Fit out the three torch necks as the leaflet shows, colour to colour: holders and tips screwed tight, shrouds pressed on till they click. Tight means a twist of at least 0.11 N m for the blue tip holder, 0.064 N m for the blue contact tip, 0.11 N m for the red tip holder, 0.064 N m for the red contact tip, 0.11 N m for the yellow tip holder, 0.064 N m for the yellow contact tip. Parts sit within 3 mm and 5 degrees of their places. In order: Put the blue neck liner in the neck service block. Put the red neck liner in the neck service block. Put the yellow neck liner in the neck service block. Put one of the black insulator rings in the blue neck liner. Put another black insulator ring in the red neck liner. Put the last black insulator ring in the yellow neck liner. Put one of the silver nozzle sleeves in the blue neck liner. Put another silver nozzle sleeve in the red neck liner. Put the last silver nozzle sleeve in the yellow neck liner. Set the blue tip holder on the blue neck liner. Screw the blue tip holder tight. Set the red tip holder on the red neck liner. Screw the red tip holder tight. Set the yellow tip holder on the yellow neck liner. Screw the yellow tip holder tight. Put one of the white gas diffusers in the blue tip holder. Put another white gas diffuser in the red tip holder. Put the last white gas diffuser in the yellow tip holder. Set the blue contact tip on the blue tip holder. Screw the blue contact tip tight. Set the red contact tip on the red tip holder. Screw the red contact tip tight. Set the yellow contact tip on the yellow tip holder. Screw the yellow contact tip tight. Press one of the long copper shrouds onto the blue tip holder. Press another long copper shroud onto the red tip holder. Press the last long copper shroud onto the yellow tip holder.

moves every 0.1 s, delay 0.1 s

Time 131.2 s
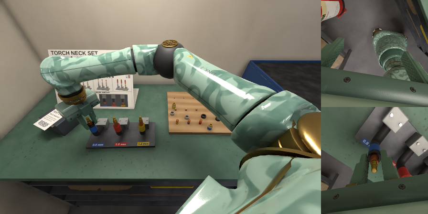C544 R438598328499600499557502582024e512538334 L402558239500600500576500565110e390515169 E460544

hold
R500501500500500500511
hold
hold
hold
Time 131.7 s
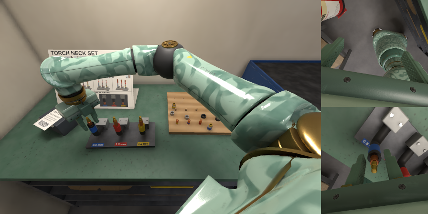C544 R438598328499600499557502582035e511538334 L402558239500600500576500565110e389515169 E460544

hold
hold
R501492500
R501484500
R501475500
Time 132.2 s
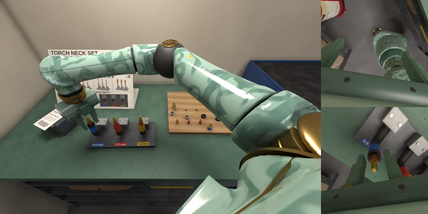C544 R439596328499600499557502582035e512537334 L402558239500600500576500565110e390515169 E460544

R502470500
R513469503500501500500
R527474507500503499500
R543486511500505499500
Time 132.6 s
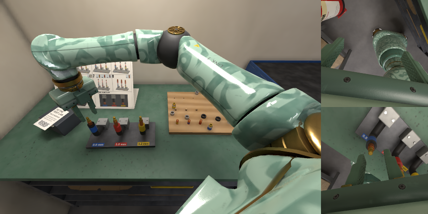C544 R442585329498600499558502581035e514531335 L402558239500600500576500565110e390515169 E460544

R553497514500506500503
R557503515500506500500
R557504515499507499500
R557505515499507498500
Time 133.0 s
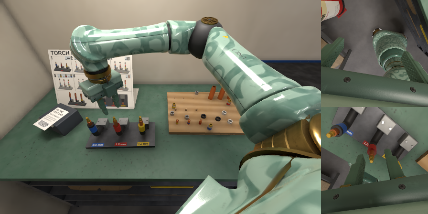C544 R463583335498600500565501576038e533527342 L402557239500600500576500565110e389515169 E460544

R557507515500507499500
R557509515500507499500
R557511515499507499500
R556515515499507499500
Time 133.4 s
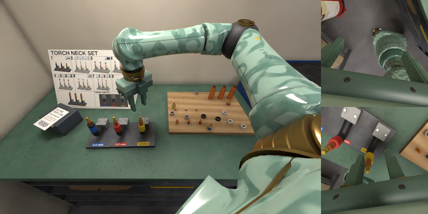C544 R486586342498600500572501569038e557529345 L402558239500600500576500565110e389515169 E460544

R554520514500506499500
R553522514500506498500
R554523514500507499500
R553523513500507499500
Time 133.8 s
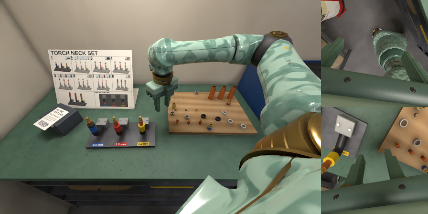C544 R506593348499600500577501563038e579534342 L402558239500600500576500565110e389515169 E460544

R553523513500507499500
R552522513500507499500
R552522514500506499500
R552522514500505499500
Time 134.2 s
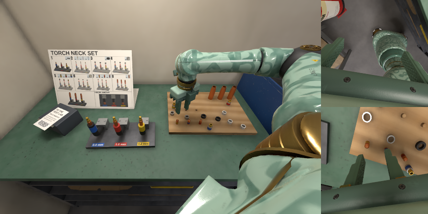C544 R528603354500600500584500555038e597540333 L402557239500600500576500565110e389515169 E460544

R552522514500504499500
R547520512
R541518511500501500500
R530515508
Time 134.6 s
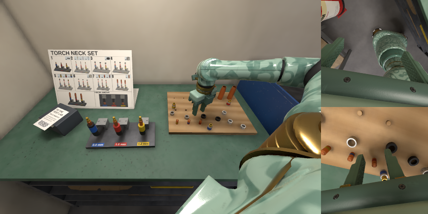C544 R551613360500600500587500550038e609542323 L402557239500600500576500565110e389515169 E460544

R519512504
R508506502
hold
hold
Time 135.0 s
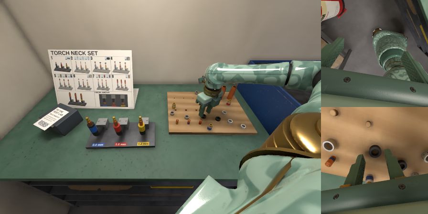C544 R558617362500600500587500550038e612542319 L402557239500600500576500565110e389515169 E460544

R500500499
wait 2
R500501500
R501504501
R501508501
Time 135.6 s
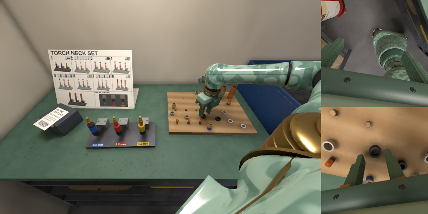C544 R558618362500600500587500550038e612542319 L402557239500600500576500565110e389515169 E460544

R501511500
R500510500
R500507499
hold
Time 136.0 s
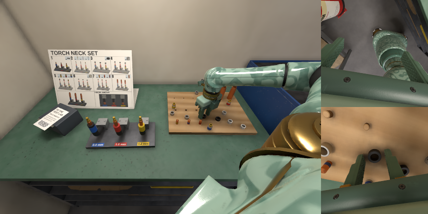C544 R558622363500600500587500550038e611542320 L402557239500600500576500565110e389515169 E460544

hold
hold
R500499500500500500462
hold
hold
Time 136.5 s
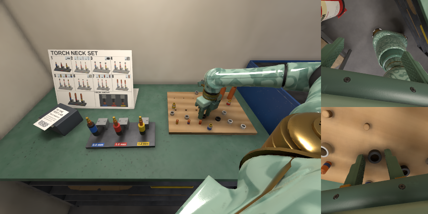C544 R558623362500600500587500550026e611542320 L402557239500600500576500565110e389515169 E460544

hold
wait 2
R500494500
R500486500
R498475499
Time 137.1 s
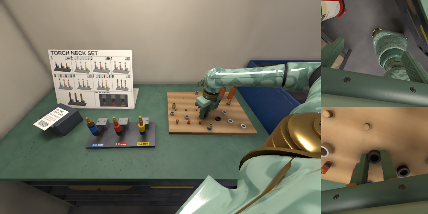C544 R558622362500600500587500550024e611542320 L402557239500600500576500565110e389515169 E460544

R492468496
R477468492500498500500
R462473487500495500500
R453478484500492500500
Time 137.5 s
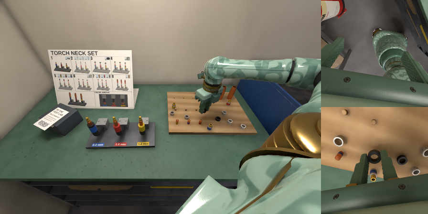C544 R555611361500600500587500550024e612541319 L402557239500600500576500565110e389515169 E460544

R450479483499492500500
R450480483499492500500e471494527
R451480483500492501500e466489526
R450479484500492501500e463488525
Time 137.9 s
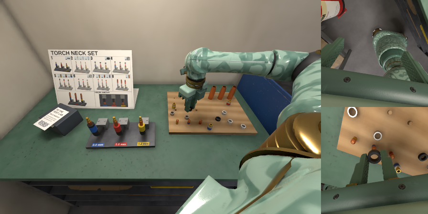C544 R536602355500600500581500559024e602540329 L402558239500600500576500565110e389514169 E460544

R451480483500492501500
R451481483500492501500
R451480483500492501500
R451480483499492501500
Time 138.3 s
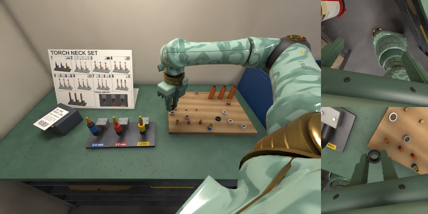C544 R513592346500600500572500569024e585535339 L402557239500600500576500565110e390514169 E460544

R450481483500492501500
R449484483500493501500
R449488483500493501500
R449492482500493501500
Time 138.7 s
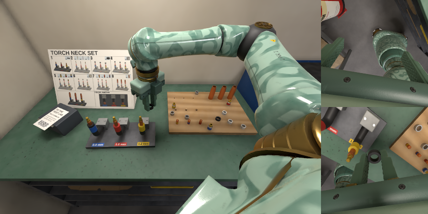C544 R495586340499600500565500576024e565529344 L402557239500600500576500565110e390514169 E460544

R449495482500494501500
R453498483500496501500
R460500486
R471503491
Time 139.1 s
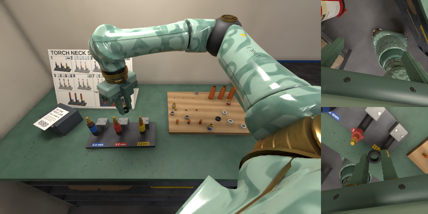C544 R471582332500600499558501582024e543526344 L402557239500600500576500565110e390514169 E460544

R482505495
R493504498
R498501499
hold
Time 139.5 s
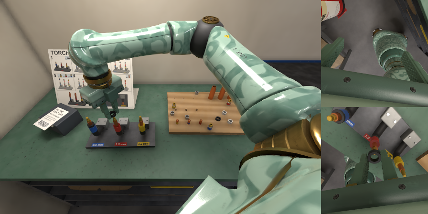C544 R462584329499600499557501582024e534527343 L402557239500600500576500565110e390514169 E460544

hold
R501500500
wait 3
R501501500
R501503500
R501507500
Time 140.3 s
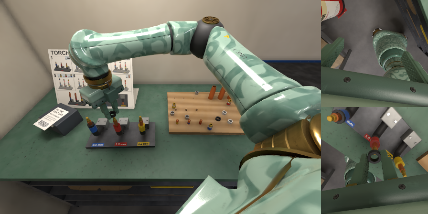C544 R462584329499600499557501582024e534527343 L402557239500600500576500565110e390514169 E460544

R501511500
R501512500
R501512500
R501509499
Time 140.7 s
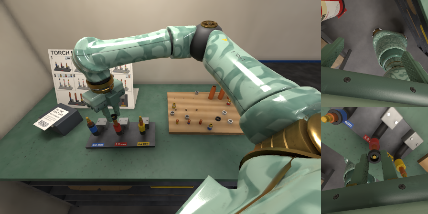C544 R462588329499600499557501582024e534530343 L402557239500600500576500565110e390514169 E460544

R500505499
R500502500
R500501500
hold
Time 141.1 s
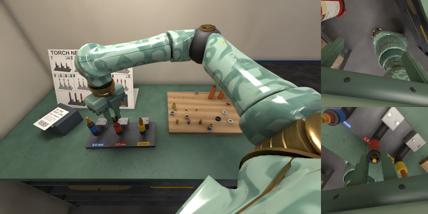C544 R462591329499600499557501582024e534531343 L402557239500600500576500565110e390514169 E460544

hold
R501501499
hold
hold
R500500500
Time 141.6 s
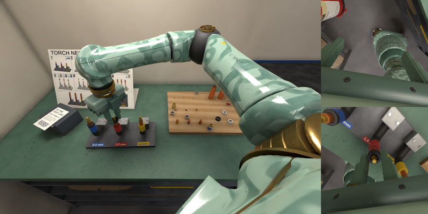C544 R462592329499600499557501582024e534532343 L402557239500600500576500565110e390514169 E460544

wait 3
R500501500
R500504500
R501508500
R501511500
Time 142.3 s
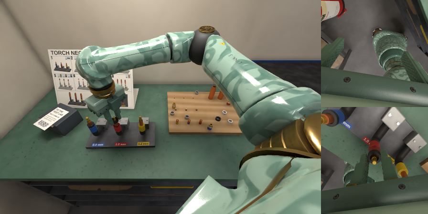C544 R462592329499600499557501582024e534532343 L402557239500600500576500565110e390514169 E460544

R501511499
R500509499
R500506500
R501503500
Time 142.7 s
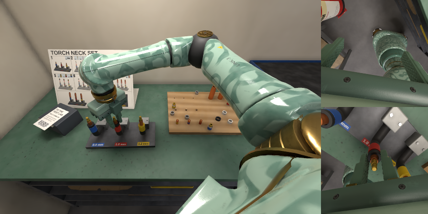C544 R462597329499600499558501582024e534535344 L402557239500600500576500565110e390514169 E460544

R501501500
hold
hold
R500501500500500500511
hold
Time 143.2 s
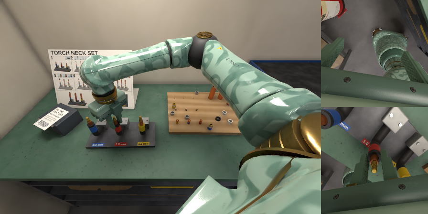C544 R462598329499600499558501582024e534535344 L402557239500600500576500565110e390514169 E460544

hold
hold
R501499499
hold
hold
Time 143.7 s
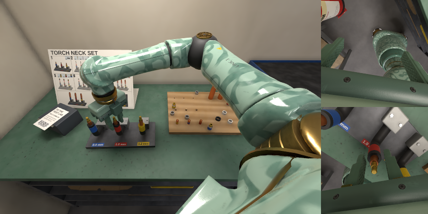C544 R462598329499600499557501582035e534536344 L402557239500600500576500565110e390514169 E460544

hold
R500493500
R500485500
R500476499
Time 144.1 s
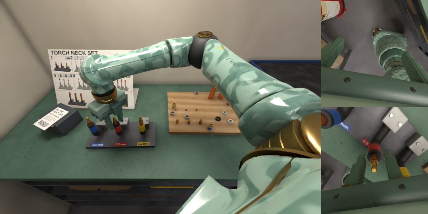C544 R462597329499600499558501582035e534535344 L402557239500600500576500565110e390514169 E460544

R502471500
R511470502500502500500
R522473505500504499500
R537484509500507499500
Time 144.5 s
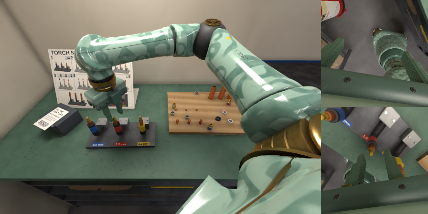C544 R465585329498600500559501581035e536528343 L402557239500600500576500565110e390514169 E460544

R548495512500509499503
R554502513500510500500
R556504513500511500500
R555507513499511499500
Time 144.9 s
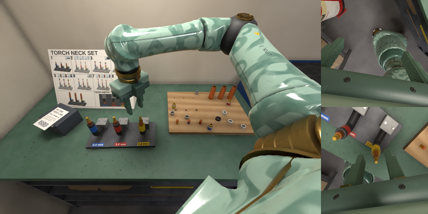C544 R485583335498600500569501573038e554526345 L402557239500600500576500565110e390514169 E460544

R554511513499511499500
R553516512500511499500
R552519512500511499500
R552521512500511498500
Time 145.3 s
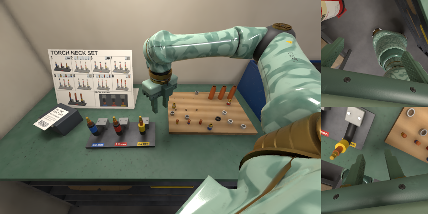C544 R504587340498600500578501563038e577530342 L402557239500600500576500565110e390514169 E460544

R552521512500511499500
R551520512500511499500
R551520512500511499500
R550520512500511499500
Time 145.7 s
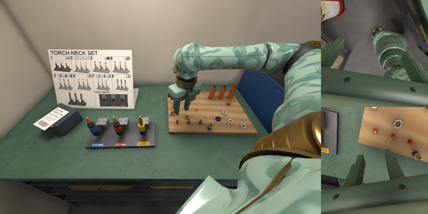C544 R528597346499600500588501548038e597537332 L402557239500600500576500565110e389514169 E460544

R550520511500511499500
R551520512500511499500
R550520512500510499500
R550520512500508499500
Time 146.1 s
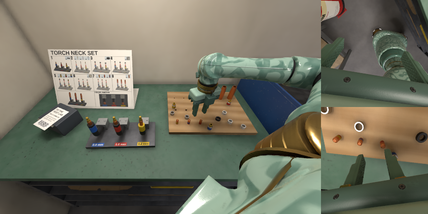C544 R549606351500600500594501533038e612542320 L402557239500600500576500565110e389514169 E460544

R550519512500506499500
R545518510e515506477 Le500499500
R539517509501502500500
R526514507
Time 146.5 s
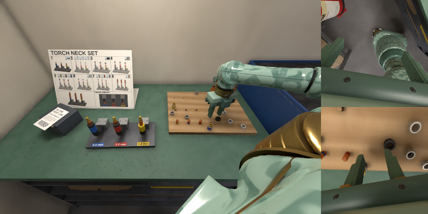C544 R568614356500600499597500526038e620544309 L402558239500600500576500565110e389515169 E460544

R517511504
R507505502
hold
hold
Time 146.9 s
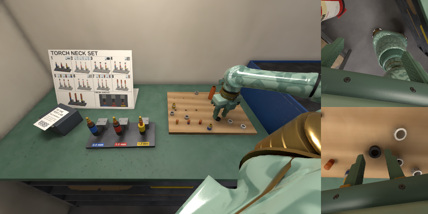C544 R575618358500600500597500525038e621545305 L402558239500600500576500565110e389515169 E460544

hold
R500502500
R500504500
R501508500
R501510500
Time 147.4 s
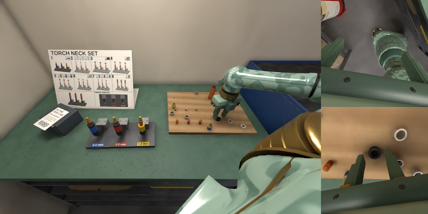C544 R575619358500600500597500525038e621545306 L402558239500600500576500565110e389515169 E460544

R500508500
R499505500
R500503500
hold
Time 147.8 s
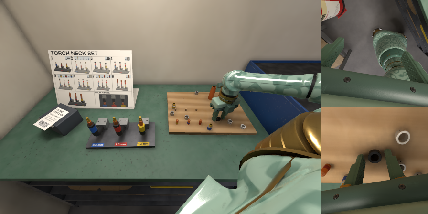C544 R575623359500600500597500525038e621545307 L402558239500600500576500565110e389515169 E460544

hold
R500499499500500500462
hold
hold
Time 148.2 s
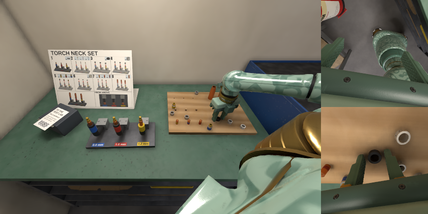C544 R575623358500600500597500525024e621545307 L402558239500600500576500565110e389515169 E460544

hold
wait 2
R500493500
R500485500
R497474499e502501495
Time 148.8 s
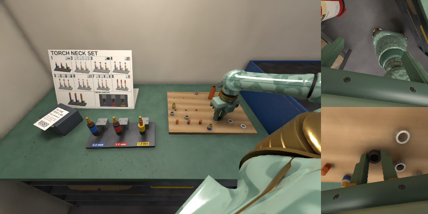C544 R575621358500600501597500525024e621545306 L402558239500600500576500565110e389515169 E460544

R490467497500499500500e501502497
R474468492500494500500
R459475487499489500500
R451481485499486500500
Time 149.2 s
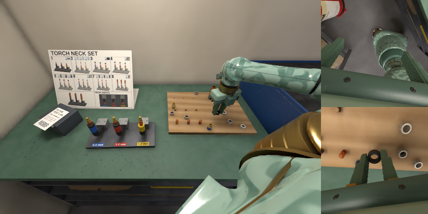C544 R567609356500600501595500531024e621545306 L402558239500600500576500565110e389515169 E460544

R448482484499486500500
R447482483500486500500
R448482483500486501500
R448482484499486501500
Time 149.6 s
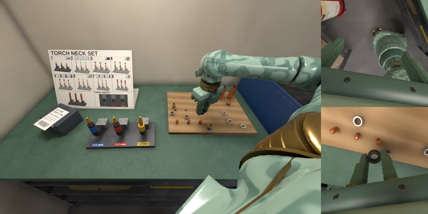C544 R546601349500600501587499549024e613542318 L402558239500600500576500565110e389515169 E460544

R448482484499486501500
R448482484500486501500
R448482484500486501500e457487530
R448482484500486501500e454483527
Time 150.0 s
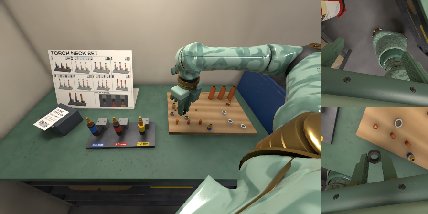C544 R524594342500600500575500566024e599539331 L402558239500600500576500565110e389515169 E460544

R448482484500486501500
R448483483500487501500
R449484484500488501500
R453487485500493501500
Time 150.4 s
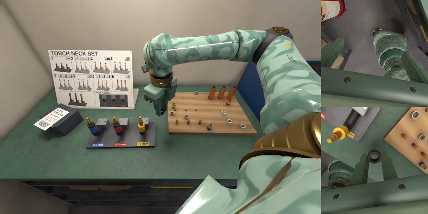C544 R505588336500600500563500578024e578532342 L402558239500600500576500565110e389515169 E460544

R458491487
R470498491
R481502494500500501500
R492503497
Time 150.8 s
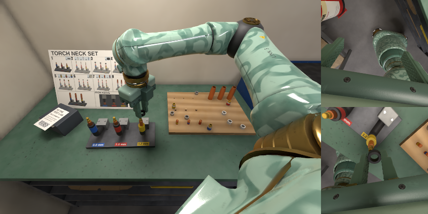C544 R488584330500600500558500582024e560528345 L402558239500600500576500565110e390515169 E460544

hold
hold
hold
hold
R500501501
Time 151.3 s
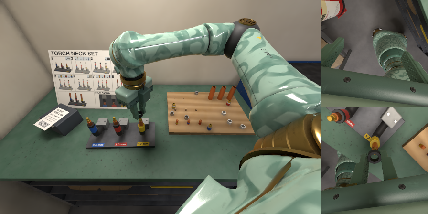C544 R486585330499600500558501582024e557528345 L402558239500600500576500565110e389515169 E460544

R501504501
R501507500
R501510500
R501512500
